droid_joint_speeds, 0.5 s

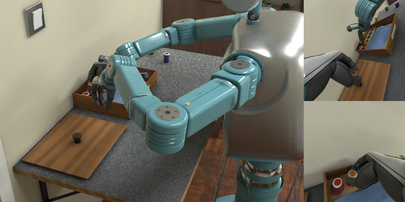R joints 89 0 -85 67 28 -80 127, 686 36 72, 37 35 -86, 70 -71 2, 21, tips 16 28 124, 21 64 125, 4 64 125. L joints 101 74 -83 124 74 -56 23, 513 264 153, 10 0 -99, -85 51 -9, 18, tips 15 -31 124, 21 -64 125, 4 -64 125. Torso joints 201. Base. Camera -25 1221 845, 31 -79 -53, -93 -37 1

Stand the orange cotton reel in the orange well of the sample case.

[-0.04, -0.01, -0.01, -0.03, -0.04, 0.03, 0.02, 0.93, 0.000, 0.000, 0.000, 0.000, 0.000, 0.000, 0.000, 0.000, 0.000, 0.00, 0.00, 0.00, 0.00, 0.00, 0.00, 0.00, 0.81, 0.000, 0.000, 0.000, 0.000, 0.000, 0.000, 0.000, 0.000, 0.000, 0.000, 0.000, 0.000, 0.000]
